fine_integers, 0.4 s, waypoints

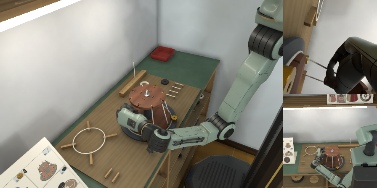R 552 275 102, 53 -82 -24, 84 47 26, 0, tips 22 46 129, 25 62 131, 8 54 77, -14 51 67. Base. Camera 105 840 779, 42 -65 -63, -86 -51 -5
55236,27494,10191,10926,14864,-5130,0,2217,4616,12872,2508,6242,13105,829,5357,7651,-1366,5105,6746,0,0,0

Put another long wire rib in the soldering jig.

55272,27422,10083,10852,14968,-5185,0,2220,4516,12873,2509,6343,13106,828,5306,7669,-1364,5100,6794,0,-1,12
